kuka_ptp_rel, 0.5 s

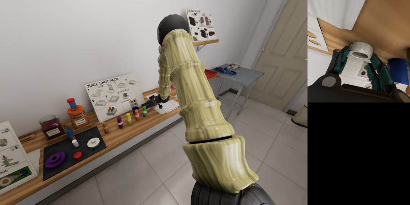R joints 131 21 -24 103 114 -39 -147, 811 -539 36, 75 16 -65, -21 98 0, 58. Torso joints 649. Base. Head -39 34. Camera 119 -57 636, 64 -52 -56, -63 -78 0

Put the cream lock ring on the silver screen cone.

PTP_REL {A1 0.15, A2 0.00, A3 -0.02, A4 0.03, A5 -0.15, A6 0.04, A7 0.21}
GRIP(48.1)
